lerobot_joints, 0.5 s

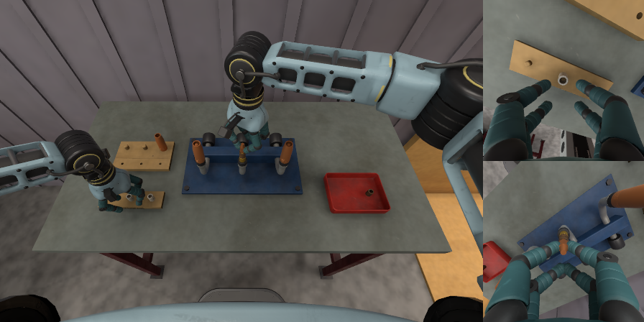R joints 88 17 -93 87 -91 87 -166, 472 -10 183, 0 0 -100, 55 83 -1, 5, tips 19 -10 129, 19 11 130, -19 6 128, -19 -4 128. L joints 76 74 -106 117 -108 66 -20, 378 312 50, 0 0 -100, 39 -92 0, 34, tips 19 25 131, 19 -25 131, -19 -25 131, -19 25 131. Torso joints 795. Base. Head 0 57. Camera 124 3 632, 55 0 -84, 0 -100 0
{"right_j1.pos": 88.3, "right_j2.pos": 16.5, "right_j3.pos": -92.9, "right_j4.pos": 86.6, "right_j5.pos": -91.4, "right_j6.pos": 86.7, "right_j7.pos": -166.2, "right_grip.pos": 5, "right_thumb_x.pos": 18.6, "right_thumb_y.pos": -10.4, "right_thumb_z.pos": 129.3, "right_index_x.pos": 18.6, "right_index_y.pos": 10.8, "right_index_z.pos": 130.1, "right_middle_x.pos": -18.6, "right_middle_y.pos": 5.6, "right_middle_z.pos": 128.2, "right_ring_x.pos": -18.6, "right_ring_y.pos": -4.0, "right_ring_z.pos": 128.1, "left_j1.pos": 76.4, "left_j2.pos": 73.9, "left_j3.pos": -105.8, "left_j4.pos": 116.5, "left_j5.pos": -107.6, "left_j6.pos": 66.3, "left_j7.pos": -20.4, "left_grip.pos": 31, "left_thumb_x.pos": 18.9, "left_thumb_y.pos": 25.0, "left_thumb_z.pos": 131.3, "left_index_x.pos": 18.6, "left_index_y.pos": -25.3, "left_index_z.pos": 130.9, "left_middle_x.pos": -18.6, "left_middle_y.pos": -25.1, "left_middle_z.pos": 131.5, "left_ring_x.pos": -18.6, "left_ring_y.pos": 25.1, "left_ring_z.pos": 131.4, "t1.pos": 795.1, "forward.pos": 0.0, "left.pos": 0.0, "turn_left.pos": 0.0, "pan.pos": 0.2, "tilt.pos": 56.7}

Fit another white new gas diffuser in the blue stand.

{"right_j1.pos": 89.3, "right_j2.pos": 19.2, "right_j3.pos": -93.9, "right_j4.pos": 91.3, "right_j5.pos": -90.6, "right_j6.pos": 86.0, "right_j7.pos": -119.3, "right_grip.pos": 12, "right_thumb_x.pos": 18.0, "right_thumb_y.pos": -14.2, "right_thumb_z.pos": 129.5, "right_index_x.pos": 18.6, "right_index_y.pos": 14.8, "right_index_z.pos": 130.4, "right_middle_x.pos": -18.6, "right_middle_y.pos": 9.6, "right_middle_z.pos": 128.6, "right_ring_x.pos": -18.6, "right_ring_y.pos": -7.7, "right_ring_z.pos": 128.5, "left_j1.pos": 76.4, "left_j2.pos": 74.0, "left_j3.pos": -105.8, "left_j4.pos": 116.5, "left_j5.pos": -107.6, "left_j6.pos": 66.2, "left_j7.pos": -20.4, "left_grip.pos": 30, "left_thumb_x.pos": 18.9, "left_thumb_y.pos": 24.9, "left_thumb_z.pos": 131.3, "left_index_x.pos": 18.6, "left_index_y.pos": -25.0, "left_index_z.pos": 130.8, "left_middle_x.pos": -18.6, "left_middle_y.pos": -25.0, "left_middle_z.pos": 131.5, "left_ring_x.pos": -18.6, "left_ring_y.pos": 25.0, "left_ring_z.pos": 131.5, "t1.pos": 795.2, "forward.pos": 0.0, "left.pos": 0.0, "turn_left.pos": 0.0, "pan.pos": 0.2, "tilt.pos": 56.7}
